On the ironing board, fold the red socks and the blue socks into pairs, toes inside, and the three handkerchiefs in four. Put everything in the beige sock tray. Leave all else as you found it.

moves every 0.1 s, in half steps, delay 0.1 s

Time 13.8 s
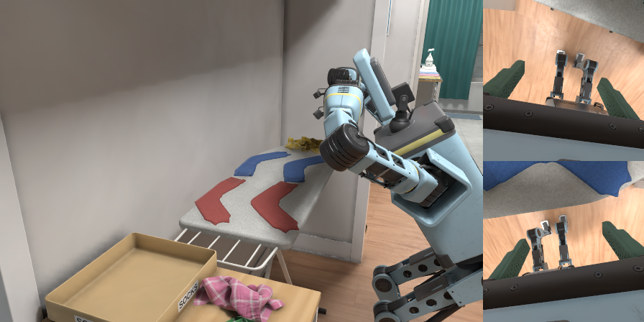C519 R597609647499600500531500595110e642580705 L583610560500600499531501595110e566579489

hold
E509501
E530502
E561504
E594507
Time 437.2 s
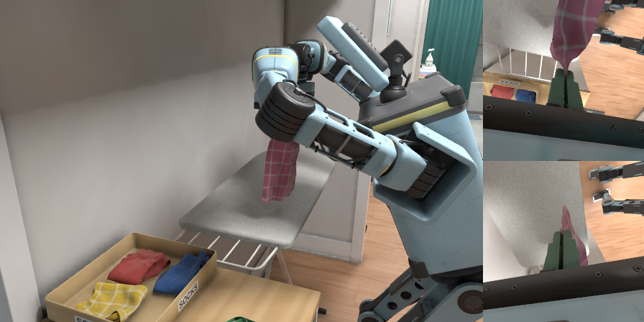C519 R545582571501600500592499461002e589542633 L524582521500600500592500461002e522547446

R483500507501502504500 L482496504501500504500
R480500509502500506500 L477496505501500504500
R478500509 L477498507502500506500
R478500509502500506500 L477496507502500506500
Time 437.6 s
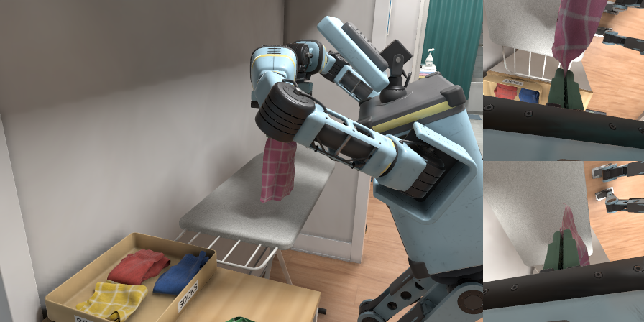C519 R542582573498600501592502461002e589543633 L521581522498600501592502461002e522547447

R478500509502500506500 L477496507504500505500
R475500512502500506500 L473496508504500505500
R473500513502500508500 L471498507502500508500
R468500512504500507500e499496496 L467498508502500508500
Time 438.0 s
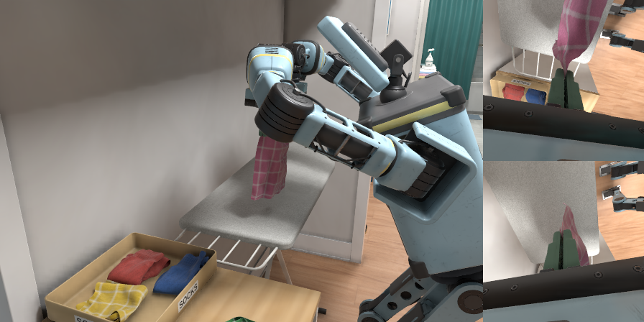C519 R537582575494600502592506461002e588544633 L515581523494600503592506462002e522547448

R466500513504500507500 L466496511502500508500
R464500513503500510500 L464498512503500510500
R463502516503500510500 L460498513505500509500e500498506
R459502517503500510500 L456498514505500509500e501498504
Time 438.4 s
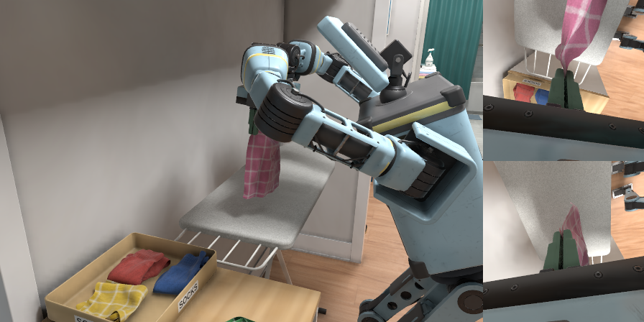C519 R530582578488599505591513461002e587543632 L508580525488599505591513462002e521548449

R455500518504500511500 L452498515504500511500
R450502520506500511500 L450500516504500511500
R445502524506500511500 L445500519506500511500
R437508526504500511500 L436504524506500511500
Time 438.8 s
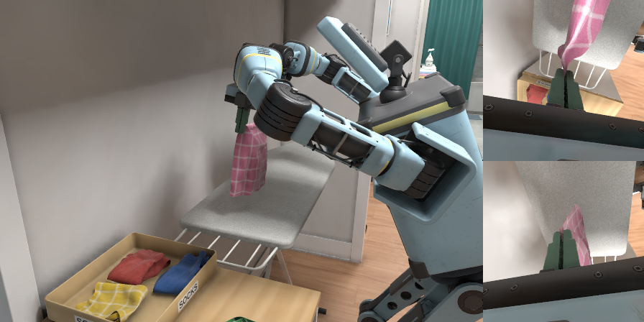C519 R520582582481598508590521462002e585545631 L497580529481598508590521462002e521548452

R431510528504502513500e484506488 L429506529506500513500
R428516531506502513500e481508487 L426508532505500515500
R428520531506500513500e479514488 L427510529505500515500
R435526527504500513500e483518493 L437514526507500515500
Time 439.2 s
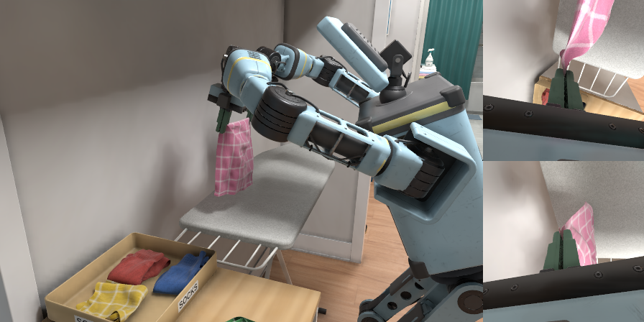C519 R505584589472595512587530462002e581547629 L482581535472595512588530463002e520550458

R448530523505500515500 L450520522506500513500
R470542512506500511500 L473532513506500511500e494512500
R490556503504500507500 L493550504e491520486
R506562498501500504500 L511562496e490526476
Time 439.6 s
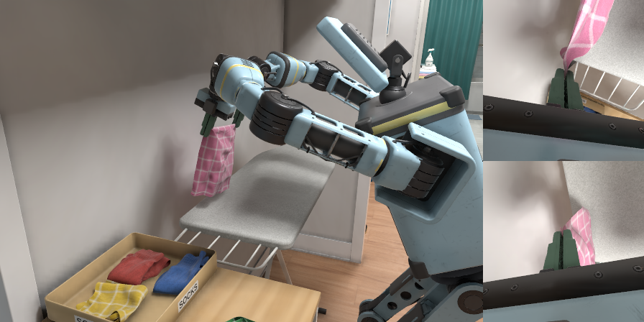C519 R494591593464592515585539464002e578551628 L472586540464592515585539464002e519553461

R515566495 L524570490e490528474
R528560489497500497500 L537562484499500498500e494520466
R541552483 L546556479499500496500
R527526487 L532528488499500498500
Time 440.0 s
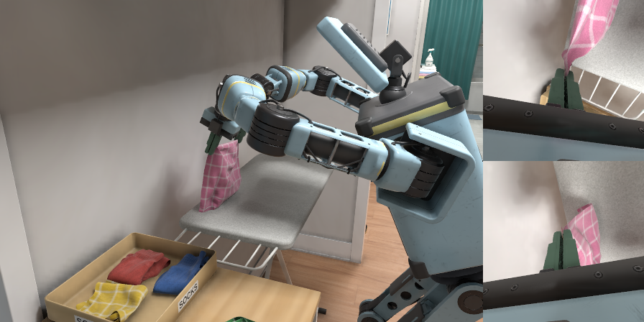C519 R496604593463592516584540464002e578556632 L475599538463592516585540465002e517559455

L511516494
R500500500
R500500500499500498500
hold
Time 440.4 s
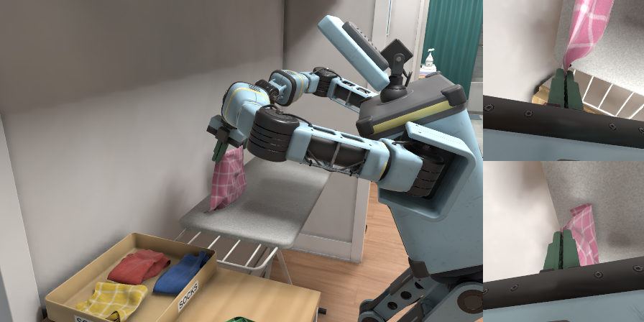C519 R501609591464592515585539464002e579557633 L480605536464592515585539464002e517560452

hold
hold
R522520489501500497500e502516508 L525522492499500498500
R544540480501500496500e504522511 L550544484499500496500
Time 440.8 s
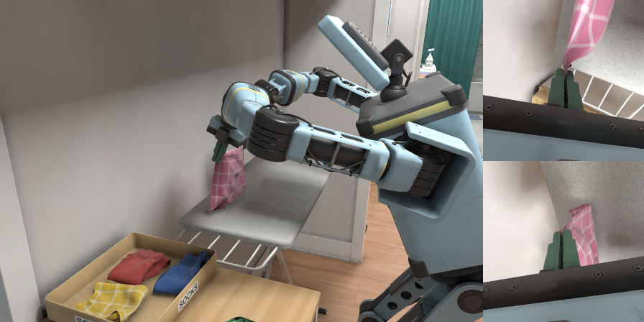C519 R501609590464592515585538464002e579557633 L480605536464592515585539464002e517560453

R550548478499500496500e506518513 L556554478497500497500
R544540480499500496500e507506510 L552546479499500496500
R545550482498500494500 L550556478498500492500
R543548482498500494500 L548552479
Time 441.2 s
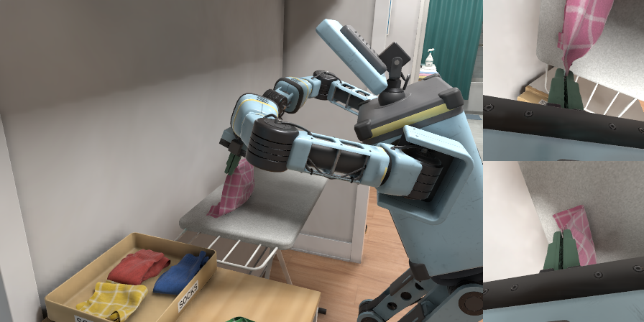C519 R511619586467593514586536464002e580561635 L492615532467593514586536464002e516565447

R543544482498500494500 L548548480496502495500
R541540483498500494500 L546546481496502495500
R541538485 L545546482498500494500
R539536483497500497500 L543542482
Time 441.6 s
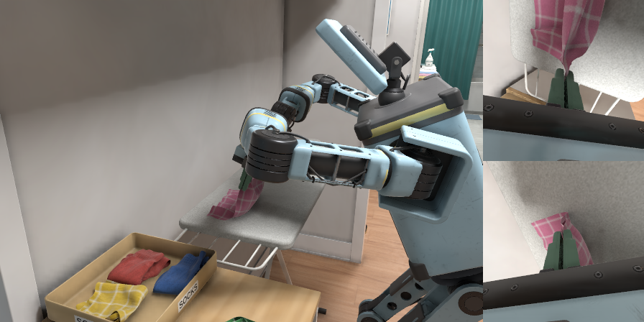C519 R520628582471595513587532463002e580564637 L502626527470595512587532463002e515570443

R535532485497500497500 L539538483499500496500e500512494
R534532487498500494500 L537536484498500494500e500510494
R532530488 L535534485e500512494
R531528486499500496500 L533534485497500497500
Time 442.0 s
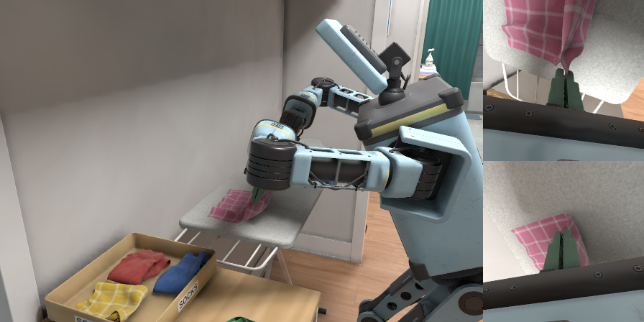C519 R528636579474596512588529463002e581568638 L511635523473596511588529463002e515573441

R529524486 L533530485497500497500
R528522489499500496500 L532526488499500496500
R526518490 L527522487
R524516490e497504499 L525520488499500498500
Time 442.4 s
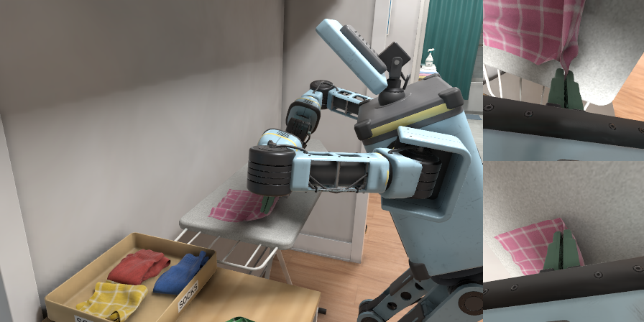C519 R535642576476596511589526462002e580570638 L518641520476596510589526462002e515576440

R522514491e497500497 L524518490
R520512491 L522516491
R520512491 L520514491
R518512492 L520512491
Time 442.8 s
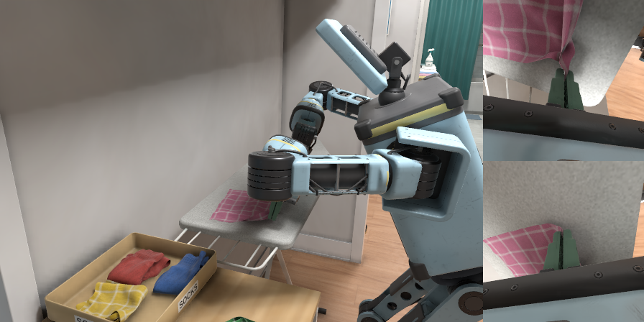C519 R540645574476597511589526462002e579571638 L524645518476597510589526462002e515579440

R517510493 L518512492
R517508493 L517510493
R517508493 L517510493
R517506493 L517510493
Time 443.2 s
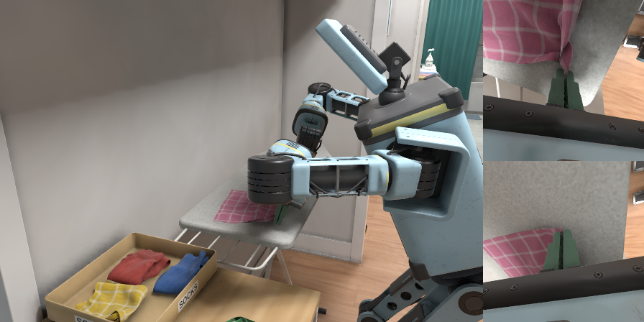C519 R544647572476597511589526462002e578573637 L528648516476597510589526462002e515580439

hold
R502502499
hold
R500500500
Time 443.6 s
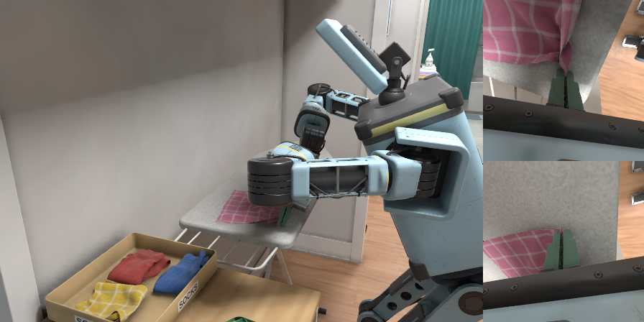C519 R546648571476597511589526462002e578573637 L530649515476597510589526462002e515581439

R500500500500500500506 L500500500500500500510
R502502499497498497500 L500500500499500498507
R506504498496498495508 L500502500499500496513
R506504498498498494500 L501502502498500494500
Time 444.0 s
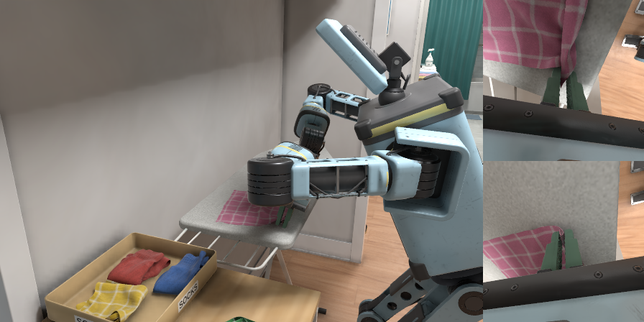C519 R546648571477597510589524463007e578574638 L530649515477597510589525462007e515581439

R506504498498496492507 L500502500498500494517
R505502496496496493500 L500500500496500495500
R506502498496498493500 L500500500496500495508
R510504497495498491500 L500500500498500494500
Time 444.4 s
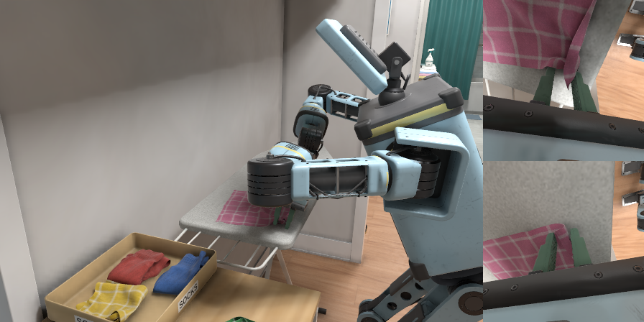C519 R547649571482598507591519464022e579574638 L530649515481598508590521462027e515582440

R513504494494498487500 L500502500499500496500
R515502493495498485500 L502498499499500496500
R513502496495498485500 L501492497498498494503
R513502496496498487500e500498500 L499488498498496494500
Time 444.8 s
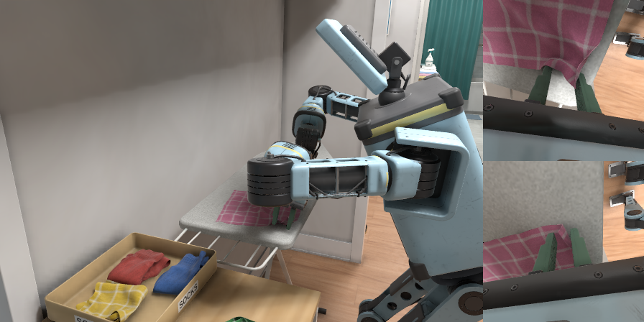C519 R550650570491600503593509465022e579575639 L530649515484599507591517462035e515582440

R515502495496498487500e501498502 L499486498498494494500
R517502495497498490500 L501482497498494492500
R519502494498498494500 L503480497497494490504e501482497
R519500494498498494500 L501478497497492490500
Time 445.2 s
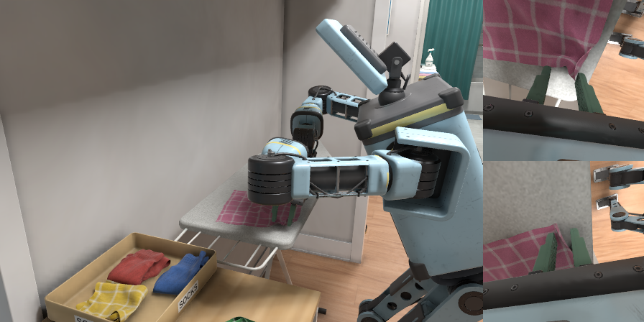C519 R553650569500600500594500466022e579576639 L530646515489599504593512465038e515580439

R519500494498498494500 L501478496495492491500
R519500494499498496500 L501482496495494491500
R519500494499498496500 L501484497498494492503
R518500492499498496500 L502488499498496494500
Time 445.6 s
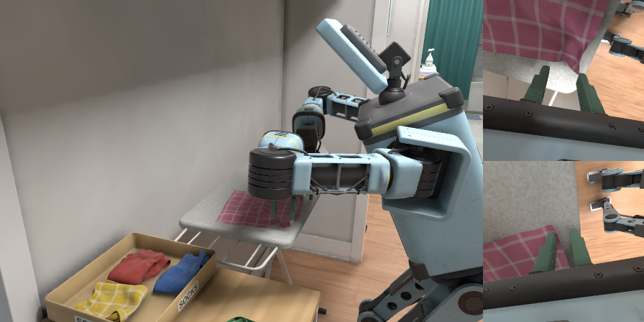C519 R557650567504600499595496468022e579576639 L531642514496600501595504470042e515577439

R517498493499498496506 L502490499498496494500
R506488498500496500500
R495476504501496504506 L499498498
R490470503502498506500
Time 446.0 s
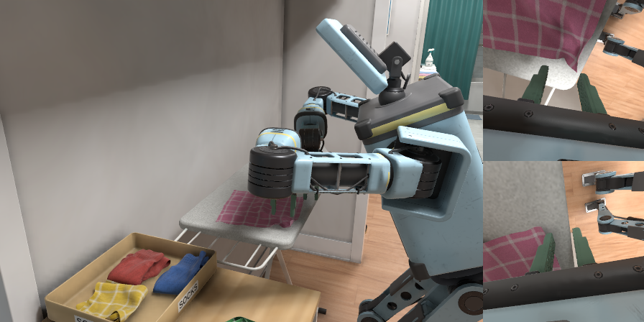C519 R560649566506600498595494470028e579576639 L531639514500600500596500473045e516576439

R490470503502498506506
R490470503502496506500
R490472503502496506500e504476499
R494484502
